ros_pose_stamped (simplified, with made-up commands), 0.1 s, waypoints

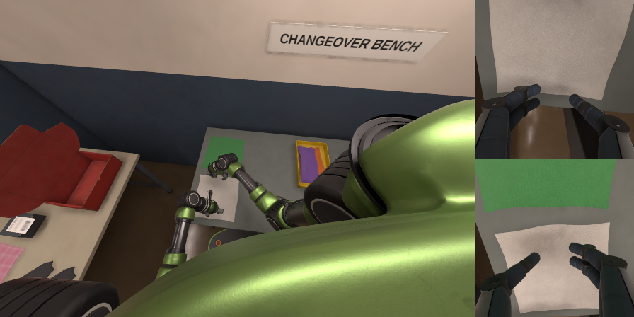R 463 -47 78, 0 0 -100, -47 -88 0, 44, tips 0 -31 146, 12 30 147, -12 30 146. L 283 48 77, 0 0 -100, -47 -88 0, 44, tips 0 31 145, 12 -30 147, -12 -30 147. Base. Head -22 62. Camera 92 -24 982, 43 -18 -88, -37 -93 0
right_pose: {position: {x: 0.4629, y: -0.0469, z: 0.0776}, orientation: {x: -0.970, y: 0.241, z: -0.001, w: 0.001}}
right_gripper: {position: 0.0441}
right_thumb: {thumb_x: 0.0000, thumb_y: -0.0313, thumb_z: 0.1458}
right_index: {index_x: 0.0115, index_y: 0.0299, index_z: 0.1469}
right_middle: {middle_x: -0.0115, middle_y: 0.0298, middle_z: 0.1464}
left_pose: {position: {x: 0.2833, y: 0.0479, z: 0.0772}, orientation: {x: 0.970, y: -0.243, z: -0.001, w: 0.001}}
left_gripper: {position: 0.0437}
left_thumb: {thumb_x: 0.0000, thumb_y: 0.0309, thumb_z: 0.1454}
left_index: {index_x: 0.0115, index_y: -0.0296, index_z: 0.1466}
left_middle: {middle_x: -0.0115, middle_y: -0.0302, middle_z: 0.1467}
base: {forward: 0.0000, left: 0.0000, turn_left: 0.000}
head: {pan: -0.383, tilt: 1.083}

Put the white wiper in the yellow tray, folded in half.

right_pose: {position: {x: 0.4686, y: -0.0450, z: 0.0588}, orientation: {x: -0.971, y: 0.240, z: 0.001, w: -0.005}}
right_thumb: {thumb_x: 0.0000, thumb_y: -0.0314, thumb_z: 0.1457}
right_index: {index_x: 0.0115, index_y: 0.0300, index_z: 0.1469}
right_middle: {middle_x: -0.0115, middle_y: 0.0299, middle_z: 0.1464}
left_pose: {position: {x: 0.2897, y: 0.0513, z: 0.0591}, orientation: {x: 0.970, y: -0.241, z: -0.002, w: 0.004}}
left_gripper: {position: 0.0443}
left_thumb: {thumb_x: 0.0000, thumb_y: 0.0315, thumb_z: 0.1453}
left_index: {index_x: 0.0115, index_y: -0.0297, index_z: 0.1465}
left_middle: {middle_x: -0.0115, middle_y: -0.0303, middle_z: 0.1467}
base: {forward: 0.0000, left: 0.0001, turn_left: 0.000}
head: {pan: -0.386, tilt: 1.082}
